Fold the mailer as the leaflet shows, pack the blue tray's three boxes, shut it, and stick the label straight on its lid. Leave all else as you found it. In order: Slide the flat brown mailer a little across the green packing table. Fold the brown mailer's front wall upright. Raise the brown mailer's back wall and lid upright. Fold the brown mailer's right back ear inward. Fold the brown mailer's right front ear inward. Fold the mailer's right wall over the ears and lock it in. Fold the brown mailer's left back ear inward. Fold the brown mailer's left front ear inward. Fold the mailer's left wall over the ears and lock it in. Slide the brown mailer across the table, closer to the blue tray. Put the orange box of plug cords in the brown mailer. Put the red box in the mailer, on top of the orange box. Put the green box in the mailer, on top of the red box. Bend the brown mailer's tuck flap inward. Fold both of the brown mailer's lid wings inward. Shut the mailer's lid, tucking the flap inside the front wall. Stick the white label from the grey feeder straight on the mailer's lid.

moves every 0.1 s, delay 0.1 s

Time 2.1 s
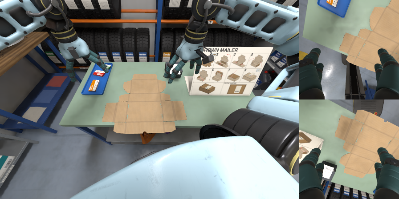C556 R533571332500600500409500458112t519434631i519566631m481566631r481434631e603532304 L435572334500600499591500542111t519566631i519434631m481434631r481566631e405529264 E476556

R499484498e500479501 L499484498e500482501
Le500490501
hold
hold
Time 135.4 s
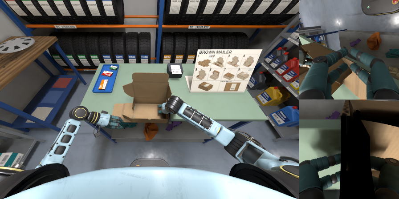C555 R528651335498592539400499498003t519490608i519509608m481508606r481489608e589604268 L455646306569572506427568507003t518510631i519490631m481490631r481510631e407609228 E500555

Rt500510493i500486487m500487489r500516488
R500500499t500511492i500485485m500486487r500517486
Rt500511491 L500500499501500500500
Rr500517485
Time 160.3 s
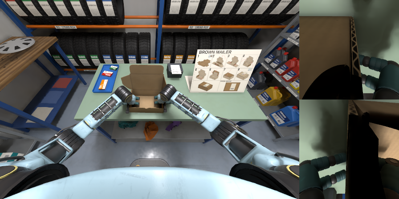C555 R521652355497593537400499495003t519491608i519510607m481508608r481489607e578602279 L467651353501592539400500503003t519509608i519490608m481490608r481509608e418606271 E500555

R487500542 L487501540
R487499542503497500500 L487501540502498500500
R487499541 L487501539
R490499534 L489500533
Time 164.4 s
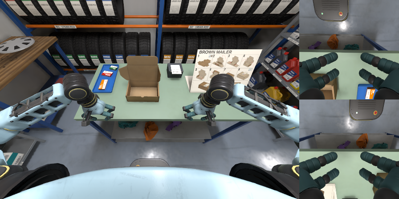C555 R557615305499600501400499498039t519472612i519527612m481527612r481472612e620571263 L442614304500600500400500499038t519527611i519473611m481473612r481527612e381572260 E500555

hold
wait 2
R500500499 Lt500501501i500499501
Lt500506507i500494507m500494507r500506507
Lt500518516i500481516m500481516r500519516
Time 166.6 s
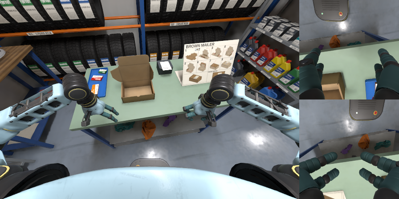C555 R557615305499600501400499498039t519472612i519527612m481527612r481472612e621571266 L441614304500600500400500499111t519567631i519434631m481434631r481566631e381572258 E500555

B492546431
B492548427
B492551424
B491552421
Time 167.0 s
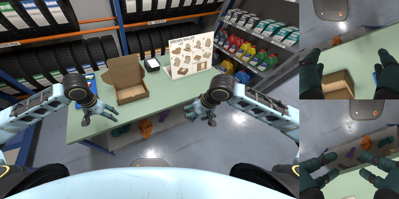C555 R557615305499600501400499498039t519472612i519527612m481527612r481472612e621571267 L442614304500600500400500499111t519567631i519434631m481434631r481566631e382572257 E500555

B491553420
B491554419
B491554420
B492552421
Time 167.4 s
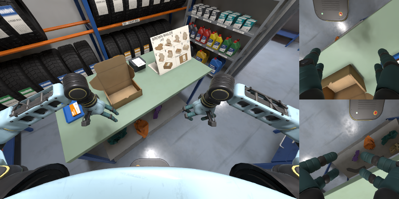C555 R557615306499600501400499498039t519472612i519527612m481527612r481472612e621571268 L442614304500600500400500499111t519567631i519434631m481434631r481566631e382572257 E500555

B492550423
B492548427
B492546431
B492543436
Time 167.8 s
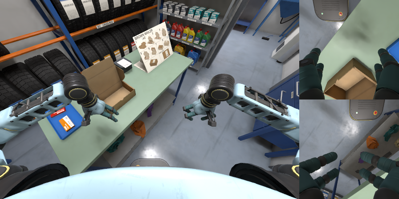C555 R557615306499600501400499498039t519472612i519527612m481527612r481472612e622571267 L442614304500600500400500499111t519567631i519434631m481434631r481566631e382572258 E500555

B493539442
B494534448
B494530454
B495525462
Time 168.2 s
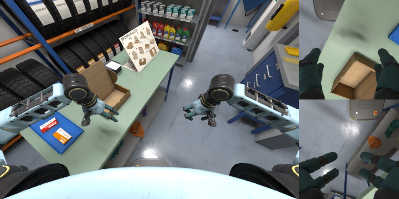C555 R557615306499600501400499498039t519472612i519527612m481527612r481472612e622571266 L442615304500600500400500499111t519567631i519434631m481434631r481566631e382572259 E500555

B496519471
B497514479
B498509487
hold
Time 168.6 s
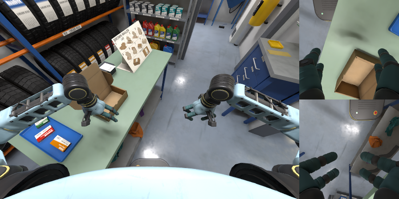C555 R557615305499600501400499498039t519472612i519527612m481527612r481472612e621571264 L442614304500600500400500499111t519567631i519434631m481434631r481566631e381572260 E500555

hold
hold
hold
hold
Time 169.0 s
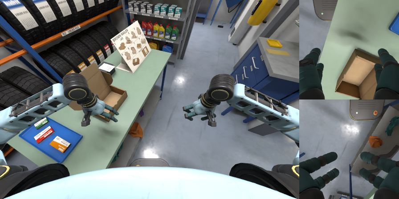C555 R557615305499600501400499498039t519472612i519527612m481527612r481472612e620571263 L442614304500600500400500499111t519567631i519434631m481434631r481566631e380572260 E500555

hold
hold
hold
hold
E510500
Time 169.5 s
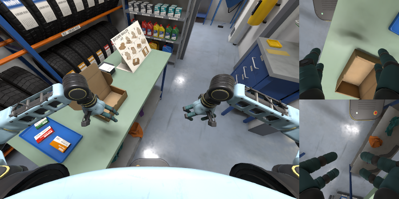C555 R557615305499600501400499498039t519472612i519527612m481527612r481472612e620571263 L442614304500600500400500499111t519567631i519434631m481434631r481566631e381572260 E500555

E535500
E568500
E599500
E619500
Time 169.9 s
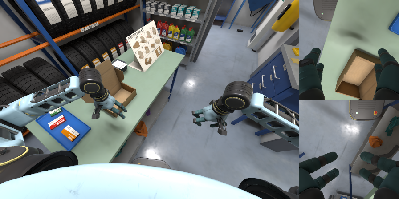C555 R569615294499600501401499516039t519472612i519527612m481527612r481472612e623571241 L455614313500600500401500516111t519567631i519434631m481434631r481566631e387572281 E510555

E623500
E610500
E581500
E546500
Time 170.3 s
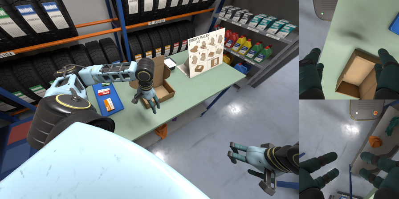C555 R590615253500600501421499562039t519472612i519527612m481527612r481472612e612571180 L500614325500600500422500563111t519567631i519434631m481434631r481566631e425572330 E539555

hold
hold
hold
hold
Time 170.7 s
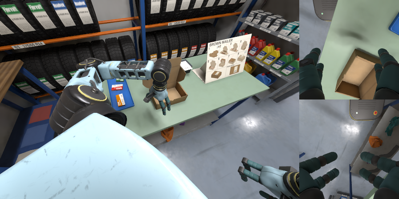C555 R592615243500600501429499570039t519472612i519527612m481527612r481472612e605571168 L510614325500600500429500571111t519567631i519434631m481434631r481566631e436572338 E546555

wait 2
L488503511500491500500t500490500i500509500m500509500r500491500
L475506523500481500500t500488500i500512500m500512500r500488500
L460509532500470500500t500488500i500511500m500511500r500489500
L448510535500465500500t500489499i500510499m500510499r500490499
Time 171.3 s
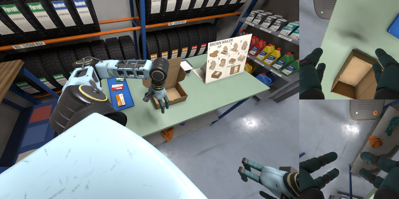C555 R592615243500600501429499570039t519472612i519527612m481527612r481472612e605571168 L507615328500600500424500565101t519558631i519441632m481441632r481559632e432569337 E546555

L439510534501462500500t500488500i500510500m500510500r500490500
L433511532501460500500t500488500i500511500m500511500r500489500
L428512531501460500500t500494500i500511500m500511500r500489500e472416461
L424514531501460500500t500495500i500504500m500504500r500496500
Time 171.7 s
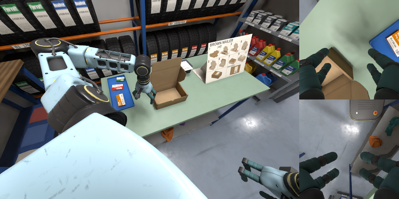C555 R592615243500600501429499570039t519472612i519527612m481527612r481472612e606571168 L490620339500600499404500528075t519544631i519453631m481453631r481547631e417545329 E546555

L420516530501462500500i500504500m500504500r500496500
L418518528501465500500t500497500i500504500m500504500r500496500
L423517523501469500500t500491499i500514499m500514499r500486499
L434515518501475500500t500496500i500504500m500504500r500496500
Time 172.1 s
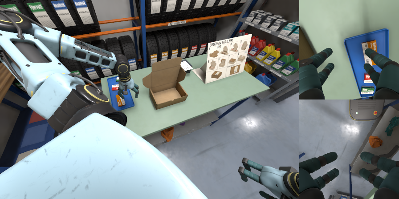C555 R592615243500600501429499570039t519472612i519527612m481527612r481472612e605571168 L464625349500600500401500485064t519539631i519459631m481459631r481541631e411525317 E546555

L456509512501483501500t500502501i500499500m500499500r500501500
L477504506t500505501
Lm500496500r500504500
hold
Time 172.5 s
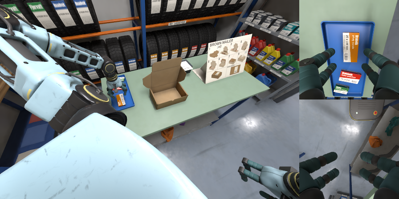C555 R592615243500600501429499570039t519472612i519527612m481527612r481472612e606571168 L448629354501600500407501463058t519538632i519463631m481463631r481537631e411521312 E546555

L499500499500500500500
hold
hold
hold
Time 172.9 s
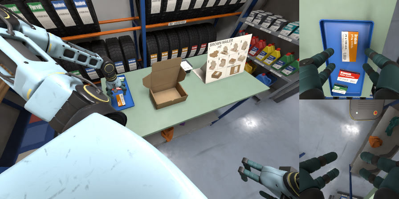C555 R592615243500600501429499570039t519472612i519527612m481527612r481472612e605571168 L447629354500600500407500462061t519539632i519462631m481461631r481539631e410521312 E546555

L499513499500501500500
L498527499500502500500
L498537499
L498540499
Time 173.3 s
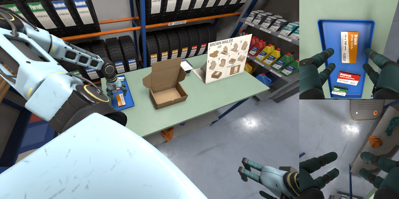C555 R592615243500600501429499570039t519472612i519527612m481527612r481472612e606571168 L447633354500600500407500463061t519539632i519462631m481461631r481539631e411523315 E546555

L499537499
L499531498
L499520498
L500510498
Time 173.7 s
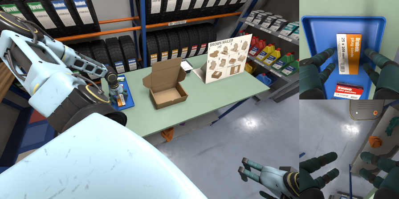C555 R592615243500600501429499570039t519472612i519527612m481527612r481472612e606571168 L446646354500600500407500464061t519539632i519462631m481461631r481539631e412531320 E546555

hold
hold
hold
Li500499500
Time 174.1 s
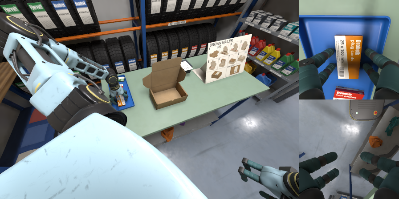C555 R592615243500600501429499570039t519472612i519527612m481527612r481472612e606571168 L446648354500600500407500464061t518539631i519462631m481461631r481539631e412532322 E546555

Lt500495500i500505500m500505500r500495500
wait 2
Lt500495500i500505500m500505500r500495500
Lt500495500i500505500m500505500r500495500
Lt500495500i500505500m500505500r500495500
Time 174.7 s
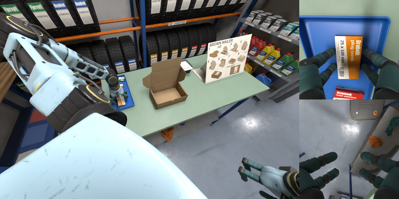C555 R592615243500600501429499570039t519472612i519527612m481527612r481472612e605571168 L446648354500600500407500464053t518535631i519465631m481466631r481535631e412532322 E546555

Lt500495500i500505500m500505500r500495500
Lt500495500i500505500m500505500r500495500
Lt500495500i500501500m500501500r500499500
Lt500495499i500508499m500508499r500492499
Lt500487497i500521495m500521495r500479495
Lt500479494i500533489m500533489r500468489
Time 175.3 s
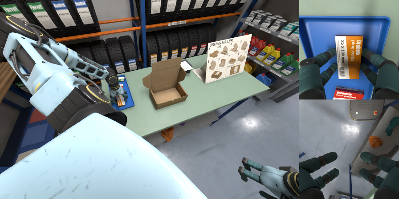C555 R592615243500600501429499570039t519472612i519527612m481527612r481472612e606571168 L446648354500600500407500464046t518531631i519468631m481468631r481531631e412532322 E546555

Lt500478493i500534487m500534487r500467487
hold
Lt500480494r500468488
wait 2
L498483499
L499462499
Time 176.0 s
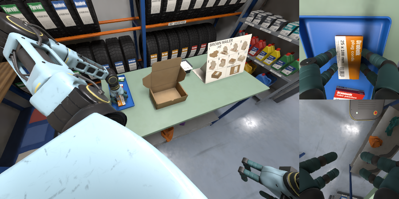C555 R592615243500600501429499570039t519472612i519527612m481527612r481472612e605571168 L446648354500600500407500464043t518529630i519470631m481470631r481529631e412532322 E546555

L502440498
L509429495
L528437487
L548453480499501500500
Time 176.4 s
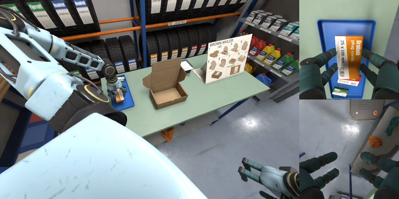C555 R592615243500600501429499570039t519472612i519527612m481527612r481472612e606571168 L448629353500600501407500464043t518529630i519470631m481470631r481529631e411522314 E546555

L565473477
L574487477
L580495483
L583498492
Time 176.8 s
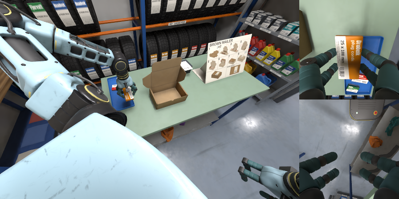C555 R592615243500600501429499570039t519472612i519527612m481527612r481472612e606571168 L469621347499600500406499465043t518529630i519470631m481470631r481529631e412521315 E546555

L583498504
L581498515e542623541
L579499523
L580499526501500499500
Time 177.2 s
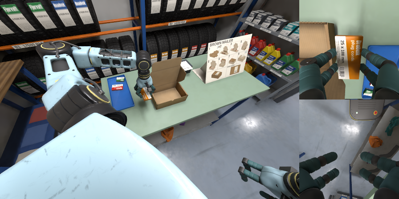C555 R592615243500600501429499570039t519472612i519527612m481527612r481472612e605571168 L495620349500600499406499465043t518529630i519470631m481470631r481529631e419552331 E546555

L581499527
L579501526
L567511523
L551523518
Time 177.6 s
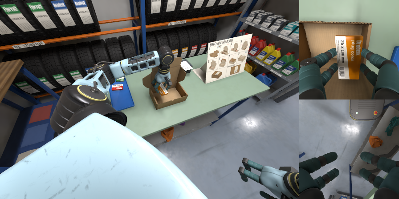C555 R592615243500600501429499570039t519472612i519527612m481527612r481472612e605571168 L521621358500600498406499465043t518529630i519470631m481470631r481529631e445578338 E546555

L530534513
L514540509
L503543506
L499544505
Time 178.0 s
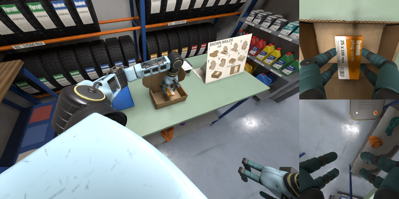C555 R591615243500600501429499570039t519472612i519527612m481527612r481472612e605570168 L531632363500600499406499465043t518529630i519470631m481470631r481529631e459583338 E546555

L497543505
L497541504
L497529503
hold
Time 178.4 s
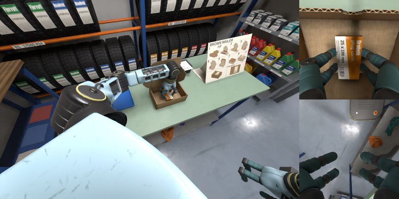C555 R591615243500600501429499570039t519472612i519527612m481527612r481472612e605570168 L531645364500600499406500465043t518529630i519470631m481470631r481529631e460587336 E546555

hold
hold
hold
hold
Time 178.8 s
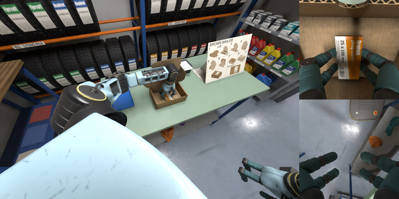C555 R591615243500600501429499570039t519472612i519527612m481527612r481472612e605570168 L531648364500600500406500465043t518529630i519470631m481470631r481529631e460588335 E546555

hold
L500500500
L500500501
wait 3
Lt500485497i500526492m500526492r500475493
Lt500495499i500509498m500509498r500491498
Lt500501500i500499500m500499500r500501500
Lt500503500i500497500m500497500r500503500
